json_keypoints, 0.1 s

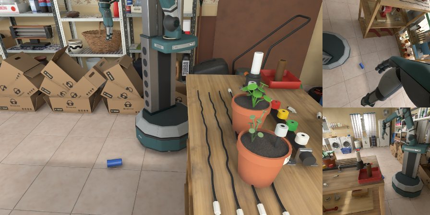R 48 -470 1000, -59 0 -81, 79 -17 -58, 84, tips 15 -2 125, 21 96 126, 4 96 126. Base. Camera 1329 -970 1249, -71 49 -50, 57 82 -1
{"arm": {"points": [118.9, -469.8, 1096.1, 6.6, -461.3, 1029.8, 88.9, -478.8, 969.2], "thumb": [15.5, -2.4, 124.8], "index": [21.3, 96.4, 125.6], "middle": [4.4, 96.3, 125.6]}, "base": [0.0, 0.0, 0.000]}

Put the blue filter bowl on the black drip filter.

{"arm": {"points": [118.8, -470.0, 1085.9, 6.2, -461.3, 1019.9, 88.6, -478.9, 959.0], "thumb": [15.6, -2.4, 124.7], "index": [21.2, 96.7, 125.5], "middle": [4.4, 96.4, 125.6]}, "base": [0.1, 0.0, 0.000]}
